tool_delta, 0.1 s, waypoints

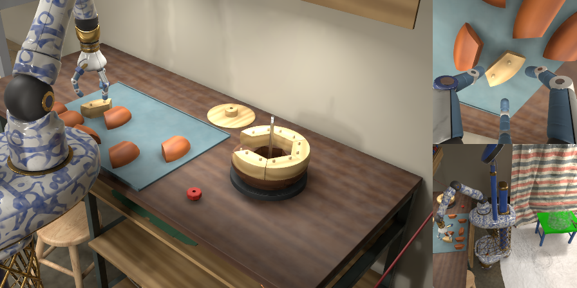R -393 829 1602, 0 100 0, -73 1 68, 81, tips 0 -49 147, 42 24 147, -42 24 147. Base. Camera 918, 1 54 84, 100 -1 0

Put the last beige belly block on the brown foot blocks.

R500504500500499534501t500500500i500500500m500500500 B500501500
